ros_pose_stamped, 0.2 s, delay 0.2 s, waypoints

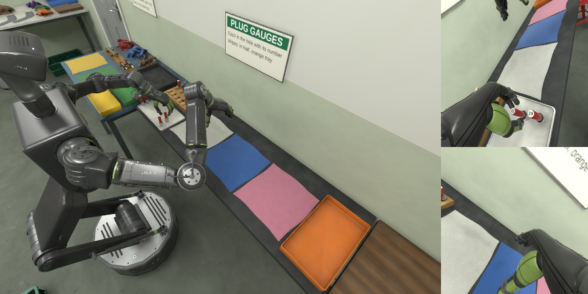R 555 -213 178, 0 0 -100, 100 0 0, 96, tips 15 -12 123, 21 106 124, 4 106 125, -13 107 122, -28 104 102. L 448 112 67, 0 0 -100, -77 64 0, 28, tips 15 -26 125, 24 -68 125, 6 -68 125, -10 -41 66, -21 -39 59. Base. Camera 123 -766 794, 41 51 -75, 77 -64 -1
right_pose: {position: {x: 0.5547, y: -0.2131, z: 0.1781}, orientation: {x: -0.707, y: -0.707, z: 0.001, w: 0.001}}
right_gripper: {position: 0.0960}
right_thumb: {thumb_x: 0.0149, thumb_y: -0.0120, thumb_z: 0.1231}
right_index: {index_x: 0.0211, index_y: 0.1056, index_z: 0.1242}
right_middle: {middle_x: 0.0039, middle_y: 0.1063, middle_z: 0.1253}
right_ring: {ring_x: -0.0126, ring_y: 0.1067, ring_z: 0.1216}
right_little: {little_x: -0.0282, little_y: 0.1043, little_z: 0.1022}
left_pose: {position: {x: 0.4481, y: 0.1124, z: 0.0674}, orientation: {x: 0.424, y: -0.906, z: -0.001, w: 0.000}}
left_gripper: {position: 0.0278}
left_thumb: {thumb_x: 0.0149, thumb_y: -0.0256, thumb_z: 0.1246}
left_index: {index_x: 0.0239, index_y: -0.0684, index_z: 0.1248}
left_middle: {middle_x: 0.0060, middle_y: -0.0682, middle_z: 0.1248}
left_ring: {ring_x: -0.0098, ring_y: -0.0405, ring_z: 0.0662}
left_little: {little_x: -0.0210, little_y: -0.0386, little_z: 0.0593}
base: {forward: 0.0000, left: 0.0000, turn_left: 0.000}

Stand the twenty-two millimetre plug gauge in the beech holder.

right_pose: {position: {x: 0.5546, y: -0.2128, z: 0.1782}, orientation: {x: -0.707, y: -0.707, z: 0.001, w: 0.000}}
left_pose: {position: {x: 0.4483, y: 0.1121, z: 0.0671}, orientation: {x: 0.424, y: -0.906, z: -0.003, w: 0.002}}
left_gripper: {position: 0.0181}
left_thumb: {thumb_x: 0.0149, thumb_y: -0.0316, thumb_z: 0.1246}
left_index: {index_x: 0.0239, index_y: -0.0654, index_z: 0.1258}
left_middle: {middle_x: 0.0060, middle_y: -0.0642, middle_z: 0.1258}
left_ring: {ring_x: -0.0098, ring_y: -0.0405, ring_z: 0.0663}
left_little: {little_x: -0.0207, little_y: -0.0386, little_z: 0.0593}
base: {forward: 0.0006, left: -0.0006, turn_left: 0.001}
